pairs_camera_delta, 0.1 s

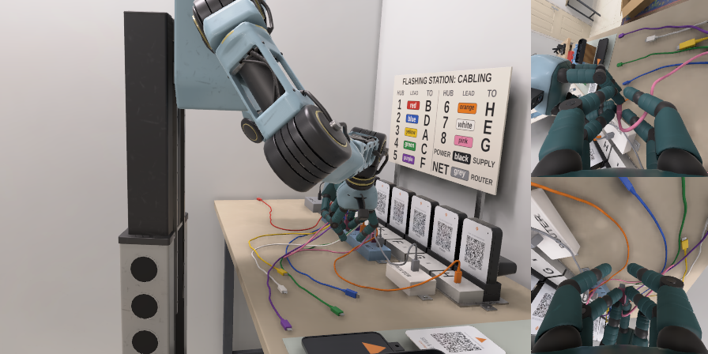R 191 120 1006, -2 82 58, -100 -3 0, 20, tips 19 -18 131, 19 18 131, -19 15 131, -19 -4 126. L 174 94 1041, -8 69 -72, -40 64 66, 10, tips 18 13 131, 19 -14 131, -19 -14 131, -19 11 132. Base. Camera 407, 3 -98 -18

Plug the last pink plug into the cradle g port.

R: position x=+0 y=+0 z=+0 grip=+1 index index_x=+0 index_y=+0 index_z=+0 middle middle_x=+0 middle_y=-11 middle_z=-4 ring ring_x=+0 ring_y=+12 ring_z=-7 | L: position x=-3 y=+0 z=-2 rotation rx=+0.0 ry=+0.1 rz=+0.0 grip=-9 thumb thumb_x=+0 thumb_y=-5 thumb_z=+0 index index_x=+0 index_y=+5 index_z=+0 middle middle_x=+0 middle_y=+5 middle_z=+0 ring ring_x=+0 ring_y=-1 ring_z=-1 | base forward=+0 left=+0 turn_left=+0.0
